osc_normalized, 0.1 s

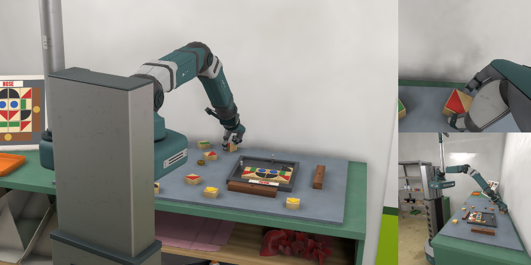R 796 110 31, 10 31 -94, 95 -30 0, 22, tips 15 21 124, 16 72 125, 7 44 69. Base. Camera -1081 -833 821, 82 47 -33, 51 -86 2

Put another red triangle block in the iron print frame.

[-0.001, 0.003, 0.002, -0.109, 0.021, 0.130, 0.84, 0.000, 0.000, 0.000, 0.000, 0.000, 0.000, 0.000, 0.000, -0.011, 0.000, 0.000, 0.000]
